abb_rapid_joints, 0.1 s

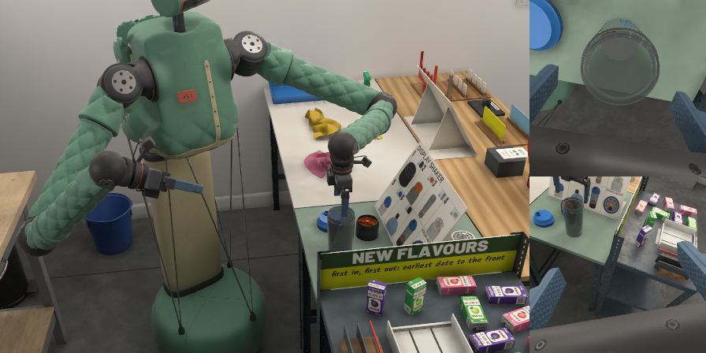R joints 32 47 -4 117 -76 81 -56, 690 -290 1290, 23 87 -44, 92 -5 39, 110. L joints 50 51 -56 121 -111 102 123, 645 236 1006, 0 0 -100, 89 -46 0, 110. Torso joints 794. Base. Camera 1849 -757 2074, -73 43 -53, 53 85 -4
T_ROB_R: MoveAbsJ [32.4,46.7,-4.1,117.2,-75.8,81.0,-55.6], vmax, fine, tool0;
T_ROB_R: g_MoveTo 110.0;
T_ROB_L: MoveAbsJ [49.9,51.1,-56.3,120.8,-110.9,102.4,122.7], vmax, fine, tool0;
T_ROB_L: g_MoveTo 109.7;
Set_torso [794.3];
Set_base [0.0,0.0,0.0];

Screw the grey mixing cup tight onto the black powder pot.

T_ROB_L: MoveAbsJ [49.4,51.0,-56.6,120.4,-111.6,101.7,122.3], vmax, fine, tool0;
Set_base [-0.1,0.0,0.0];
